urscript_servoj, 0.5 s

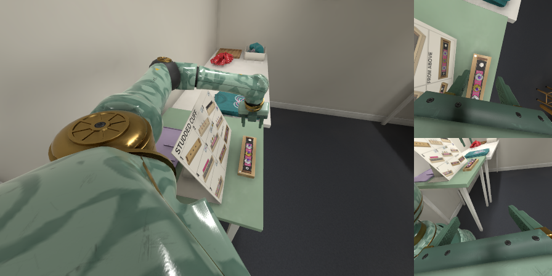R joints -39 42 10 128 -93 52 -95, 276 -215 71, 42 81 -42, 89 -45 3, 110. L joints 92 65 -95 95 96 -82 -78, 540 418 146, 29 10 -95, 68 -72 13, 60. Torso joints 332. Base. Head 60 45. Camera 109 71 571, 35 62 -70, 87 -50 0
servoj([-0.6831, 0.7269, 0.1797, 2.2358, -1.6186, 0.9102, -1.6531]) # right
rq_move(0) # right
servoj([1.6071, 1.1401, -1.6655, 1.6544, 1.6795, -1.4283, -1.3683]) # left
rq_move(116) # left
set_torso([0.332])
set_base([0.000, 0.000, 0.0000])
set_head([1.0485, 0.7790])

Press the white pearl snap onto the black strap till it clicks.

servoj([-0.6834, 0.7268, 0.1794, 2.2360, -1.6198, 0.9095, -1.6523]) # right
servoj([1.6179, 1.1723, -1.6607, 1.7197, 1.6395, -1.4271, -1.3285]) # left
set_base([0.000, 0.000, 0.0004])
